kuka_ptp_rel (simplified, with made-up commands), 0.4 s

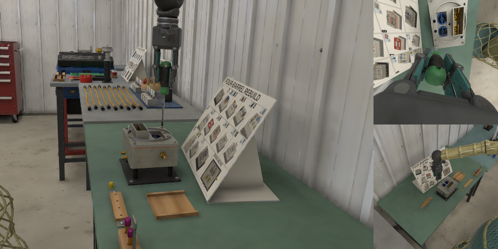R joints 131 2 58 87 -44 -70 148, 694 197 272, 0 -1 -100, -99 -12 1, 31. Torso joints 588. Base. Camera 1010 -857 413, -21 94 -26, 97 24 6

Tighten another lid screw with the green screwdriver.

PTP_REL {A1 -5.72, A2 3.05, A3 7.99, A4 0.47, A5 -8.38, A6 -5.39, A7 -42.71}
GRIP(0.0)
